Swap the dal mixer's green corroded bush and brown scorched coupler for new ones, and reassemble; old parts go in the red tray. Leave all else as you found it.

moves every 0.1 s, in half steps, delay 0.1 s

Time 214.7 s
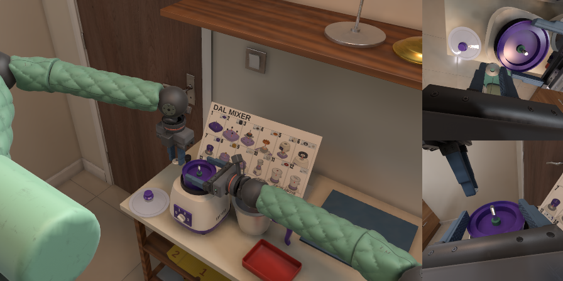C538 R485708485421509561561501579096e599672350 L464701485500600500580500440026e336630491

R515472487499502496500 L430498498e441526483
R522470479494500492460 L452496498e462518488
R516480484486500483460 L475496496
R504488495480500475460e473348534 L489496498
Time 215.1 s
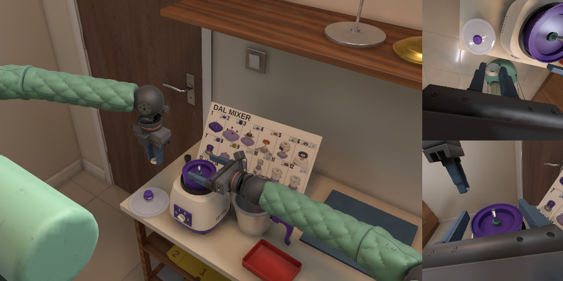C538 R489703482422514561561501579077e600657348 L451701485500600500580500440026e325634487

R494494502478500469468e453338548 L494498499
R494496502476498466500e437328550 L494498499
R494496499473500465500
R496498498474500467500e399330555
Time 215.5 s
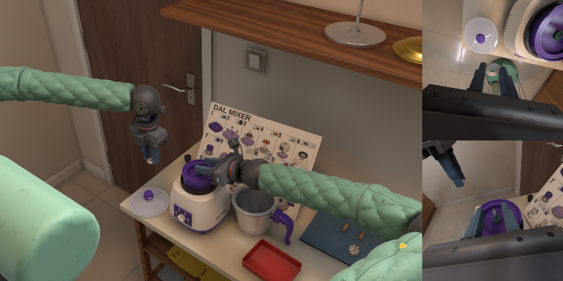C538 R488703483428541556561500579034e588621357 L450701485500600500580500440026e324635487

R499498498474500467500e385346555
R499500498472500464500e365352559
R498500497468500459500e339356563
R498500497465500454500e317370567
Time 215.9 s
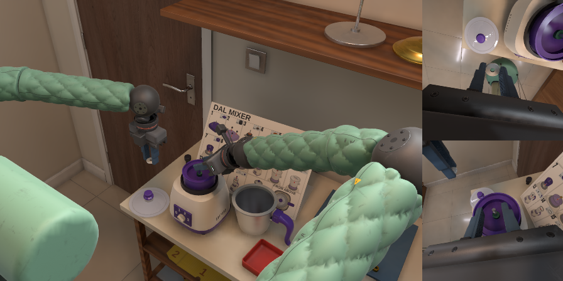C538 R488703483441567545561501579034e561588366 L450701485500600500580500440026e324634487

R499498498462500451500e307392566
R498496497460500447500e307424566
R499494496459500446500e321454566
R499492496461500449500e355486562
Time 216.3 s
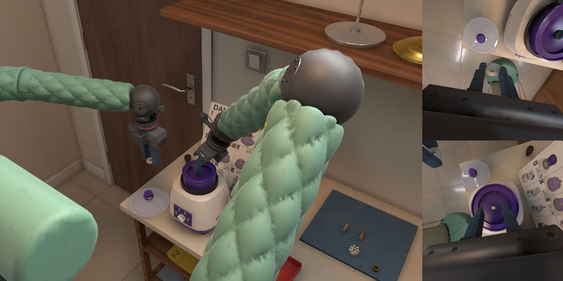C538 R488703483471593523562500579034e522568376 L449701485500600500580500440026e324634487

R499488498466500456500e394510558
R499490498475498469500e436522548
R498492497486498483500e471524535
R499496496494500492500e491522526
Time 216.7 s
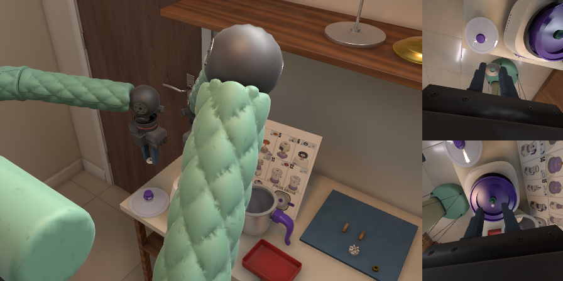C538 R488701484498600501561500579034e507568382 L450701485500600500580500440026e325634487

hold
hold
hold
R496508498
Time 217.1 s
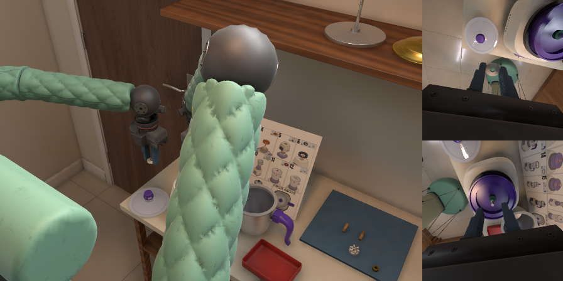C538 R487701484500600500561500579034e506568383 L450701485500600500580500440026e325634487

R497518500e523534528
R498526501e536544531
R502528499e543546529
R500526497e534542527
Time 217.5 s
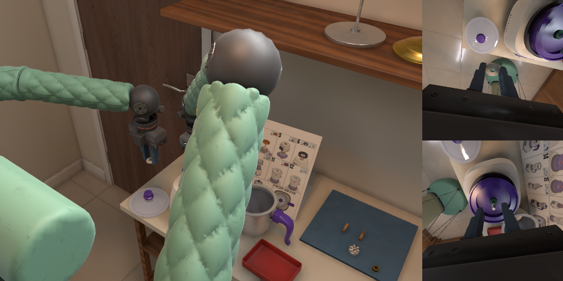C538 R487705484500600500561500579034e512572386 L450701485500600500580500440026e325634487

R499518496e526536526
R499516496e522536524
R499518496e522536524
R499518496e525538524
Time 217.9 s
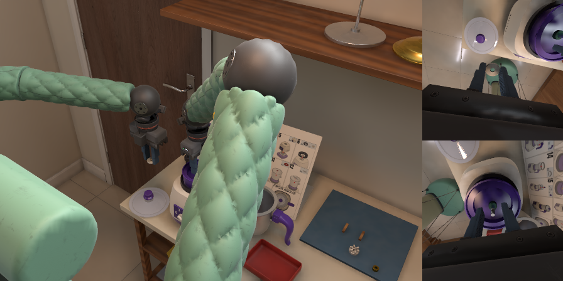C538 R487710484500600500561500579034e517576388 L450701485500600500580500440026e325634487

R500516497e523536523
R500514497e522536521
R500508497e520532518
hold
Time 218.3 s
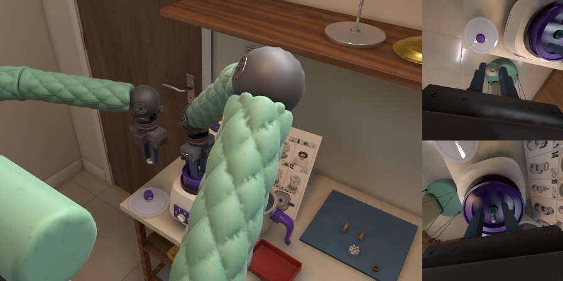C538 R487714484500600500561500579034e521580389 L450701485500600500580500440026e325634487

hold
hold
R499498496500500500466
R500498497
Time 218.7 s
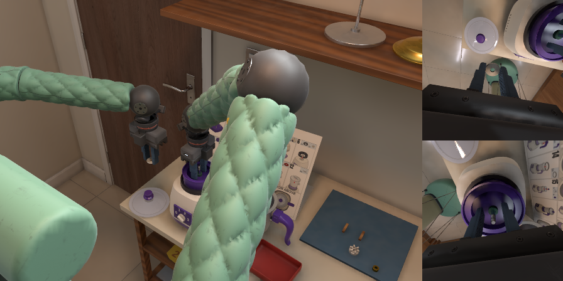C538 R487714484500600500561500579034e521580389 L450701485500600500580500440026e325634487

hold
hold
hold
hold
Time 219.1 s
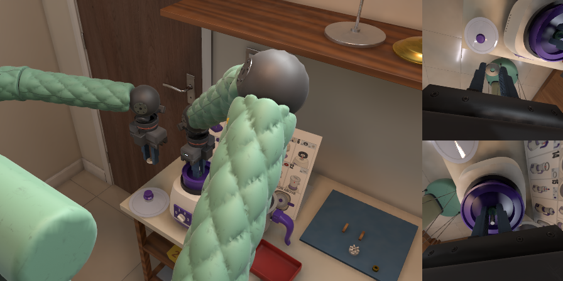C538 R487714484500600500561500579016e521580389 L450701485500600500580500440026e325634487

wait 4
R502498496
hold
hold
R501498494
hold
R502496496
R500486497e513518511
R499474496e522518504
R499462496e533518498
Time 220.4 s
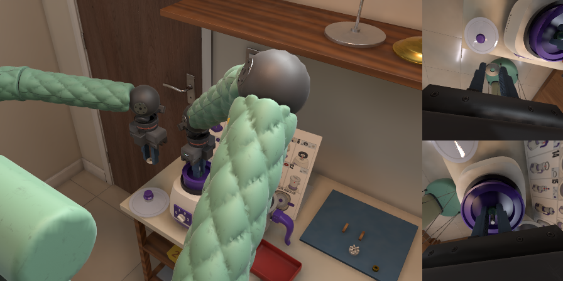C538 R487713484500600500561500579016e524580388 L450701485500600500580500440026e325634487

R500458497e540522498
R500456497e542524500
R500460497
R500470497
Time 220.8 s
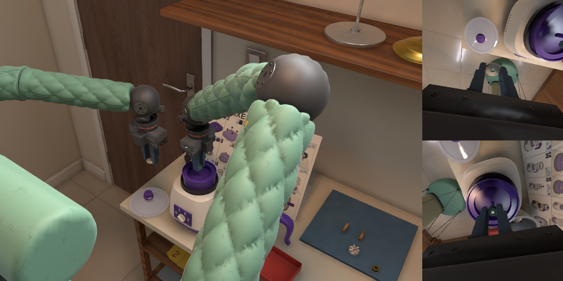C538 R487705484500600500561500579016e531581384 L450701485500600500580500440026e325634487

R499480498
R500490497
hold
hold
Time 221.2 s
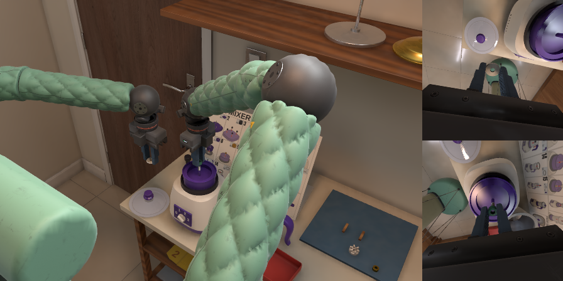C538 R487702484500600500561500579016e531580384 L450701485500600500580500440026e324634487

hold
hold
R504488492
R510480483
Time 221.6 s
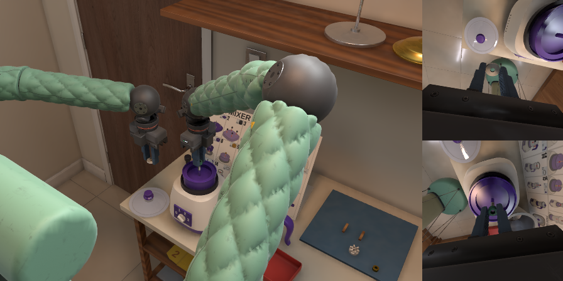C538 R487702484500600500561500579016e531579383 L450701485500600500580500440026e325634487

R526486464
R544502444
R559522431
R566536424e576528468
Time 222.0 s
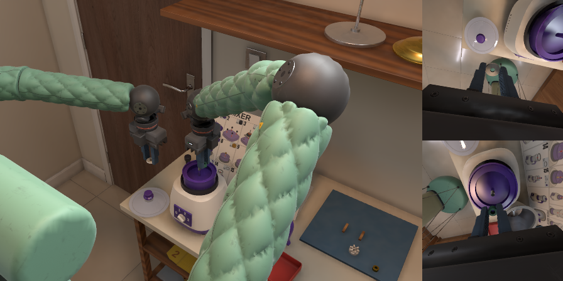C538 R494701476500600500562500579016e539577375 L450701485500600500580500440026e325634487

R565546422e597550470
R566554424e603562469
R561556427e600570471
R558560427e602580467
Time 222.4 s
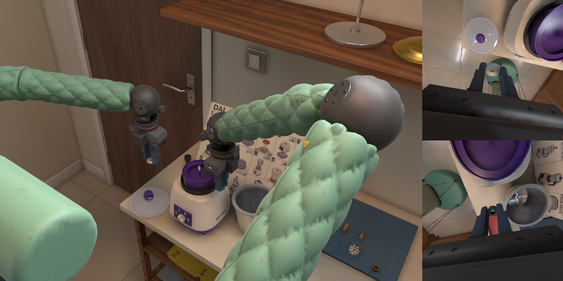C538 R508712460500600500561500579016e560586366 L450701485500600500580500440026e324634487

R557560428e609596459
R556564431e603600459
R557568432e595604457
R552568436e585606457
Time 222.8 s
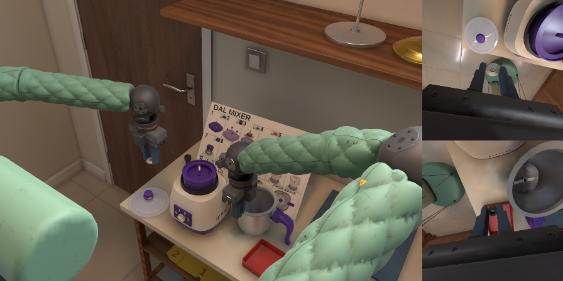C538 R522728444500600500561500579016e581604354 L450701485500600500580500440026e324634487

R550572440e573602458
R545574443e563596460
R535562456e548588468
R522544469e530564481
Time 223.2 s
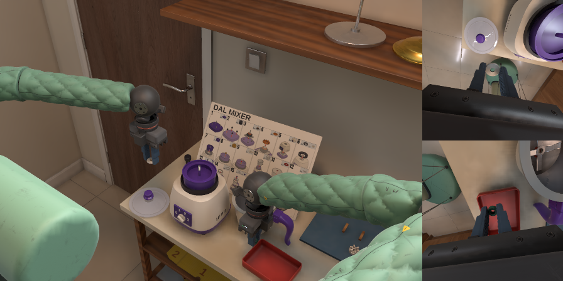C538 R530742433500600500561500579016e595623344 L450701485500600500580500440026e324635487

R514526482e514536495
R507512490e503516505
hold
hold
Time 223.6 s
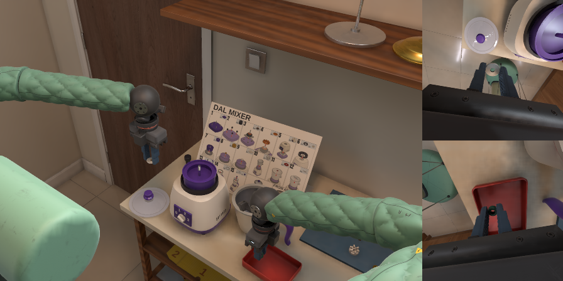C538 R533747430500600500561500579016e597626343 L450701485500600500580500440026e324635487

hold
hold
R507502503
R513506508
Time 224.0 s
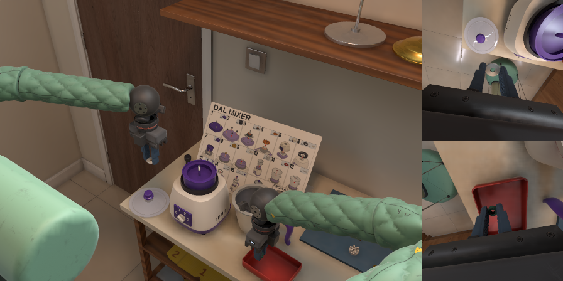C538 R534747431500600500561500579016e597626343 L450701485500600500580500440026e324635487

R517520510
R515530511
R509536506e508552514
R504530499e516564501
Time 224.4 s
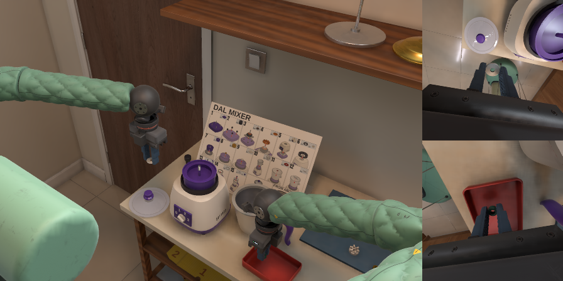C538 R536752433500600500561500579016e598632344 L450701485500600500580500440026e324635487

R502524496e513552501
R500518497
R499510498
R498506497
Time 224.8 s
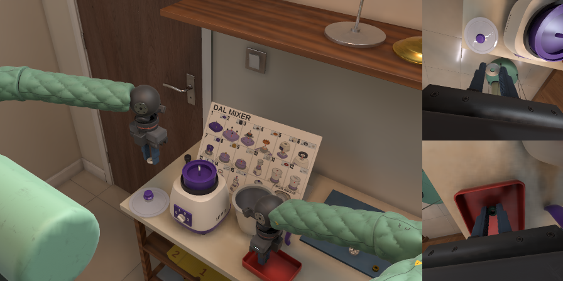C538 R537758433500600500561500579016e599638344 L450701485500600500580500440026e324634487

hold
R500500497
hold
hold
R500498497501500502511
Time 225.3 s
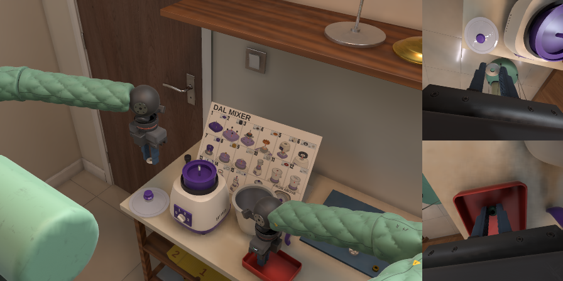C538 R536758433500600500561500579016e599639344 L450701485500600500580500440026e324634487

hold
R500498497500500500500
hold
hold
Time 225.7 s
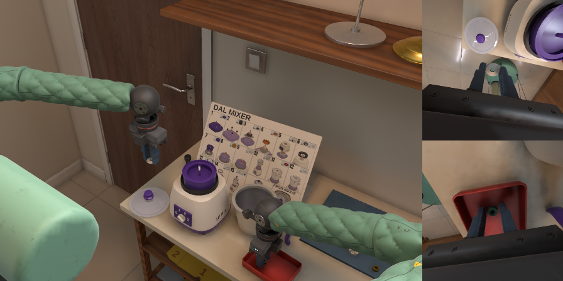C538 R537758433500600500561500579027e600639344 L450701485500600500580500440026e324634487

hold
R500484497
R500470497
R502450496
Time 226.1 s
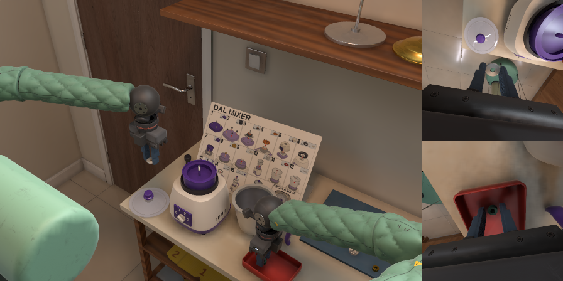C538 R537756433500600500561500579027e600637343 L450701485500600500580500440026e324634487

R507438495
R528440495e503474476
R554460493500500500507
R585476491
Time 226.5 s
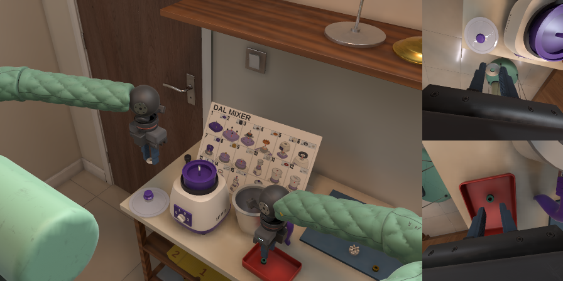C538 R543745433500600500561500579029e601632336 L450701485500600500580500440026e324635487

R601494487
R610504485e517518456
R613508486e515518460
R611508487e515524462
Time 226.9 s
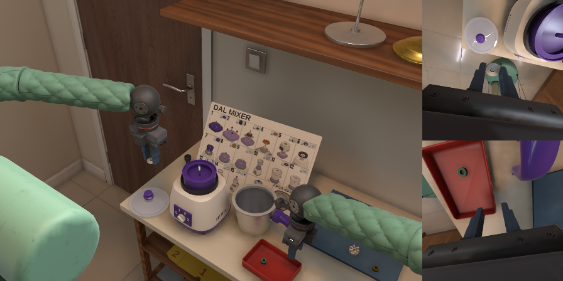C538 R565745431499600500561501579034e605634324 L450701485500600500580500440026e324635487

R611510487e512526469
R610510488e510522473
R611510487e509524479
R608510487e508526484
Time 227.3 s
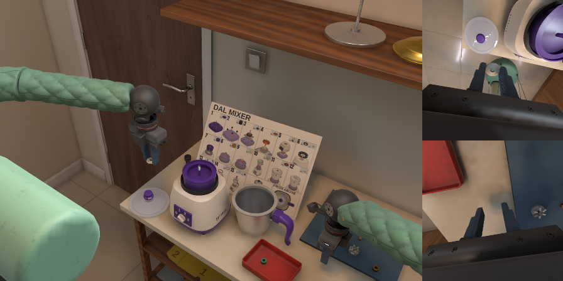C538 R588748429499600500561501579034e608638315 L450701485500600500580500440026e324635487

R608508487e506524488
R608506487
R600504488
R579502490
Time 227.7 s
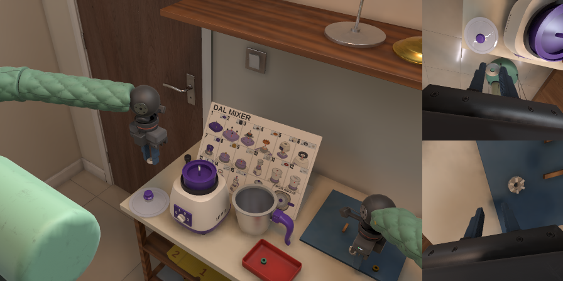C538 R611750426499600500561501579034e609642310 L450701485500600500580500440026e324635487

R559500493
R534496496
R515496497
R506496498
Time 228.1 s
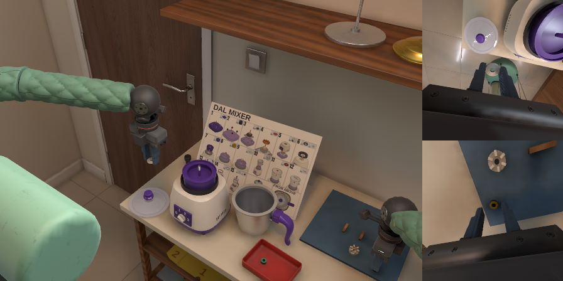C538 R620750425499600500561500579034e610644309 L450701485500600500580500440026e324635487

hold
hold
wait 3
R496498498
hold
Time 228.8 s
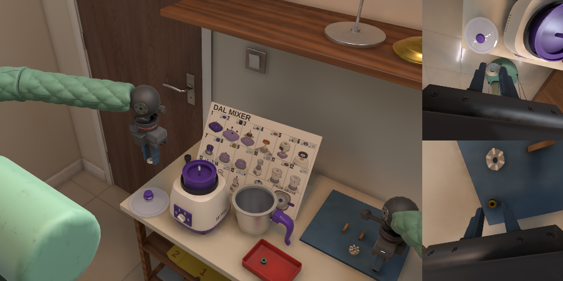C538 R620750426500600500561500579034e610644309 L450701485500600500580500440026e324635487

hold
hold
R500504500
R500512500
R499518498
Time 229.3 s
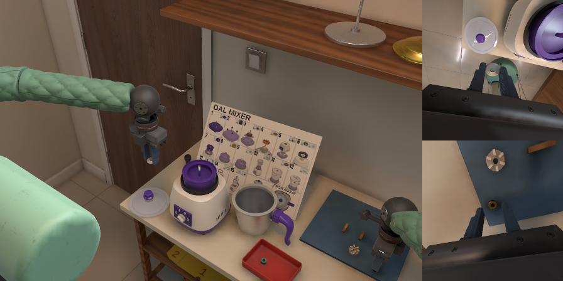C538 R620751426500600500561500579034e610645309 L450701485500600500580500440026e324635487

R499518498
R499518498
R500514497
R499510496e502530513
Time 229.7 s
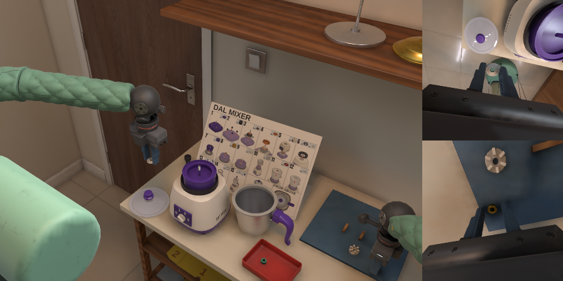C538 R620756426500600500561500579034e610647310 L450701485500600500580500440026e324635487

R498504497e503534508
R498502497
hold
R500498497
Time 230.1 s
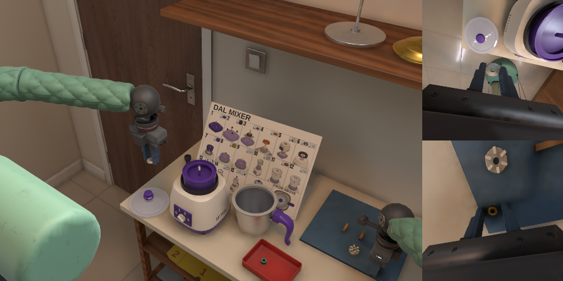C538 R620757426500600500561500579034e610650309 L450701485500600500580500440026e324635487

R500498497500500500466
hold
hold
hold
hold
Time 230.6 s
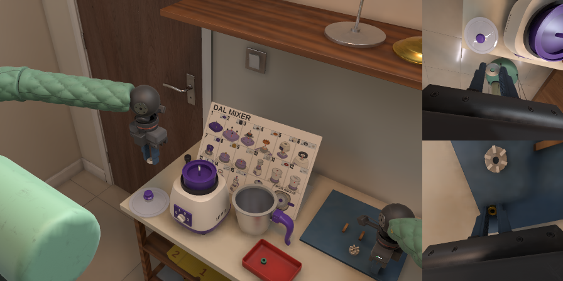C538 R620757426500600500561500579016e610650309 L450701485500600500580500440026e324635487

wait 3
R499484498
R497470500
R482454506
R462444512
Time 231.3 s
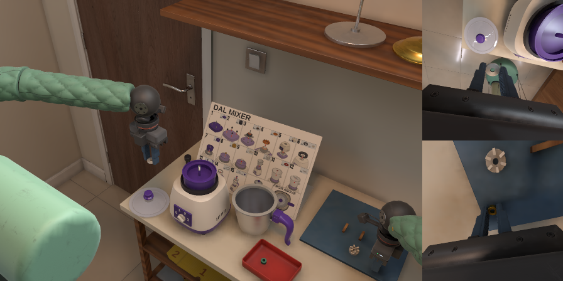C538 R618752426500600500561500579016e610648308 L450701485500600500580500440026e324635487

R437442525
R417446535e490474544
R407450539e488476555
R404452541e486476556
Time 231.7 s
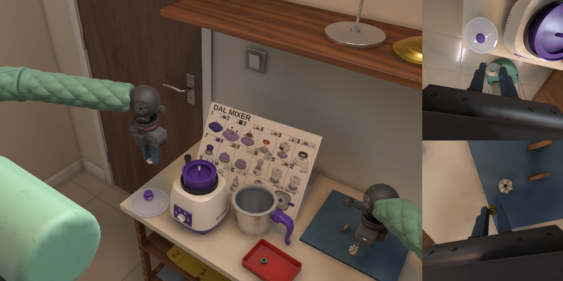C538 R602741433500600500561500579016e609641314 L450701485500600500580500440026e324635487

R403458540e484478560
R403456540
R403458540
R405458538
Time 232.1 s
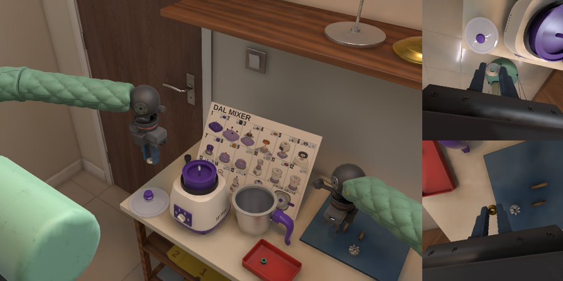C538 R582732442500600500561500579016e605636324 L450701485500600500580500440026e324635487

R405460538e476480569
R405460538e472478571
R403458540e471480573
R403458540e469484574
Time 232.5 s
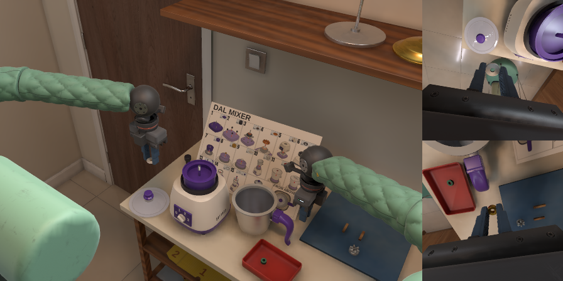C538 R562724451500600500561500579016e600630336 L450701485500600500580500440026e324635487

R401458541e465480574
R405460538
R405460538
R405460538
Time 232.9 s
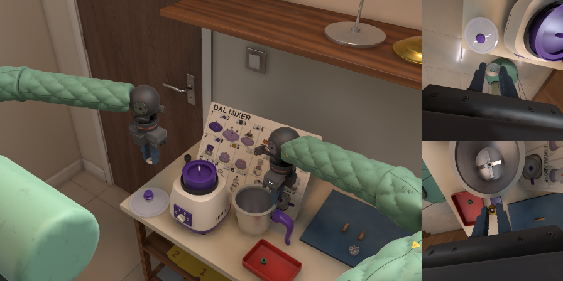C538 R541716460500600500561500579016e593624350 L450701485500600500580500440026e324635487

R405460538e453484575
R403458540
R405458538
R405462538
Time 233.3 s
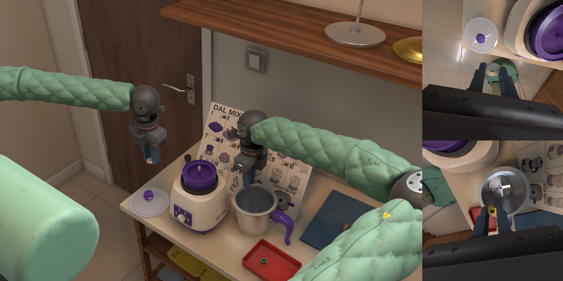C538 R518707471500600500561500579016e583619364 L450701485500600500580500440026e324634487

R403462540e440490575
R403462540e435488574
R402466538e433492572
R408474536
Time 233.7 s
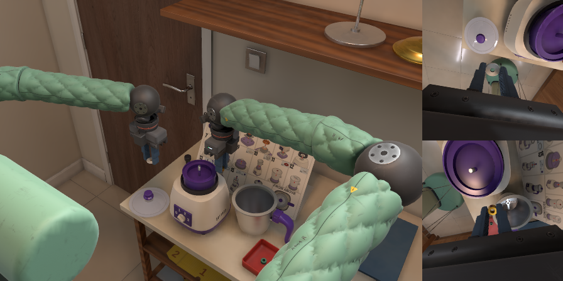C538 R499701478500600500562500579016e570615377 L450701485500600500580500440026e324634487

R423486530
R448498520
R473506510
R491506501
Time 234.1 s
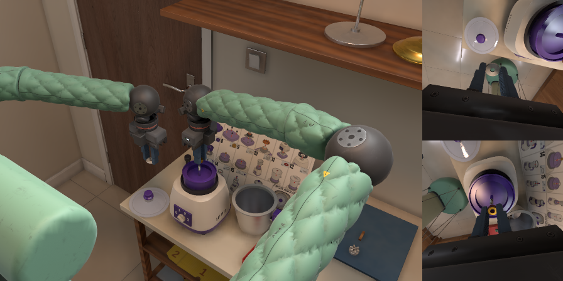C538 R487700484500600500561500579016e562615385 L450701485500600500580500440026e325634487

hold
hold
hold
hold
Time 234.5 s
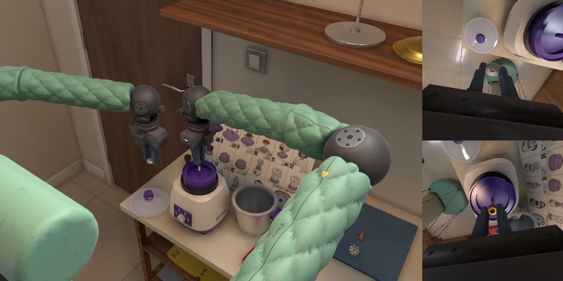C538 R487701484500600500561500579016e562615385 L450701485500600500580500440026e324634487

R499506496
R501514494
R502514496
R500510497
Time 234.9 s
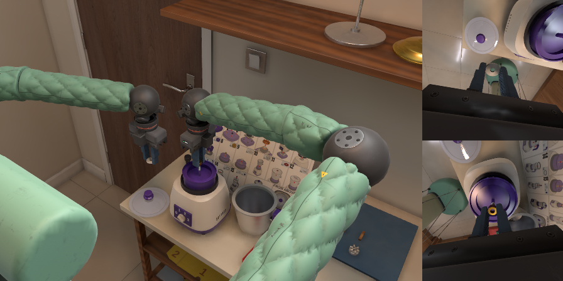C538 R487703484500600500561500579016e563616386 L450701485500600500580500440026e324634487

R499510496
R499508496
hold
hold
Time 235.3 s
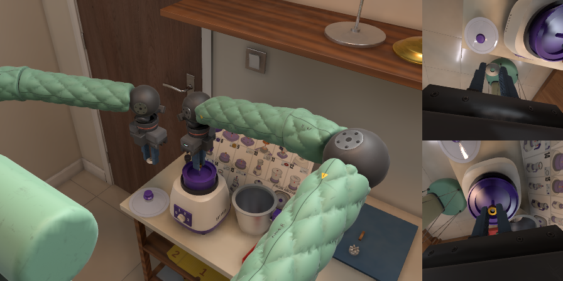C538 R487705484500600500561500579016e563617386 L450701485500600500580500440026e324634487

hold
hold
hold
R502496496
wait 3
R499506496
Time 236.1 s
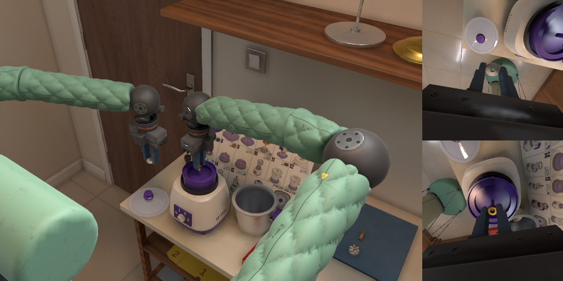C538 R487705484500600500561500579016e563617386 L450701485500600500580500440026e324634487

R499516496
R500524497
R500526497
R500526497e492520516
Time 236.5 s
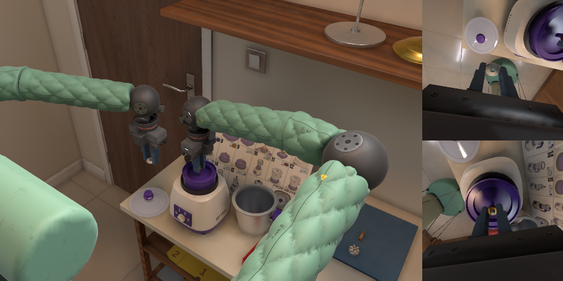C538 R487711484500600500561500579016e563620387 L450701485500600500580500440026e324634487

R499522496
R499514496
R500508497
hold
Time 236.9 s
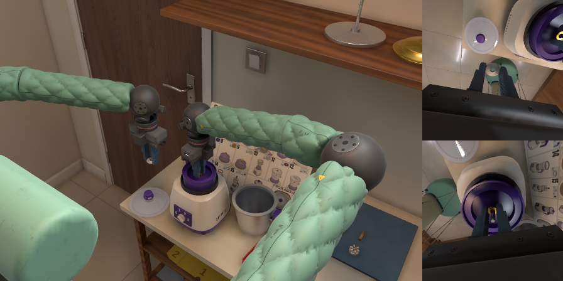C538 R487714484500600500561500579016e563621388 L450701485500600500580500440026e324634487

hold
R501498494502500499518
hold
R500498497500500500500
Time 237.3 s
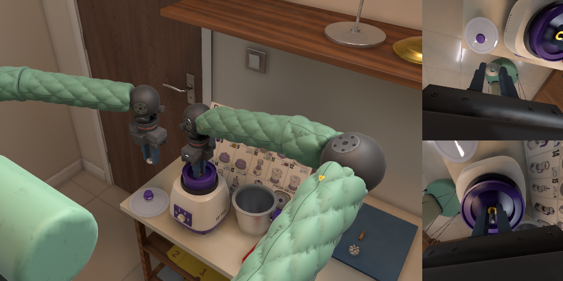C538 R487715483500600501561499579024e563621388 L450701485500600500580500440026e324634487

hold
hold
hold
R499486496
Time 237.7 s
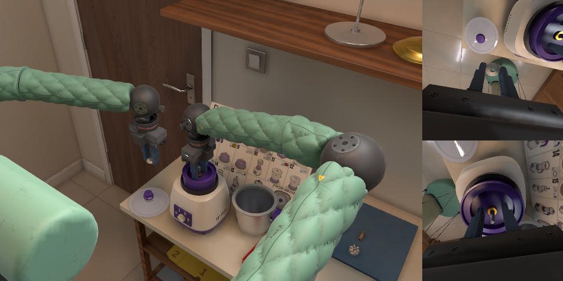C538 R487715484500600500561500579034e563621388 L450701485500600500580500440026e324634487

R499472496
R500448497
R500434497
R508432501
